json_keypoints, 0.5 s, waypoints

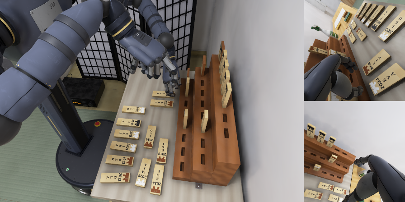R 540 -102 1205, 0 -1 -100, 100 0 0, 96, tips 15 -12 123, 24 105 124, 6 106 125, -10 40 67, -21 39 59. L 521 167 876, 28 5 -96, -23 97 -2, 44, tips 15 -18 125, 24 -76 126, 6 -76 125, -10 -40 66, -21 -39 59. Base. Camera 708 -489 1585, -27 60 -76, 93 36 -5
{"right": {"points": [540.5, -101.7, 1325.2, 482.3, -102.3, 1205.4, 598.3, -102.3, 1205.1], "thumb": [15.0, -12.3, 123.0], "index": [23.7, 105.4, 124.3], "middle": [6.1, 106.3, 125.3], "ring": [-10.2, 40.3, 66.7], "little": [-21.1, 38.8, 59.4]}, "left": {"points": [486.9, 160.9, 990.8, 513.4, 197.9, 875.2, 528.0, 135.9, 876.3], "thumb": [15.1, -17.5, 124.6], "index": [23.8, -76.2, 125.7], "middle": [6.4, -76.4, 125.3], "ring": [-9.9, -39.9, 65.8], "little": [-21.2, -39.2, 59.5]}, "base": [0.0, 0.0, 0.000]}

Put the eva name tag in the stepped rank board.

{"right": {"points": [540.6, -101.9, 1325.2, 482.4, -102.2, 1205.3, 598.4, -102.3, 1205.1], "thumb": [14.9, -12.0, 123.1], "index": [23.8, 105.4, 124.3], "middle": [5.4, 106.3, 125.3], "ring": [-10.2, 40.4, 66.2], "little": [-20.8, 38.8, 59.4]}, "left": {"points": [513.5, 196.1, 968.0, 503.0, 224.4, 847.6, 517.9, 162.5, 848.6], "thumb": [15.3, -16.9, 124.6], "index": [23.8, -76.6, 125.7], "middle": [6.5, -76.8, 125.3], "ring": [-10.0, -39.9, 65.9], "little": [-20.9, -39.3, 59.5]}, "base": [0.0, -0.1, 0.000]}
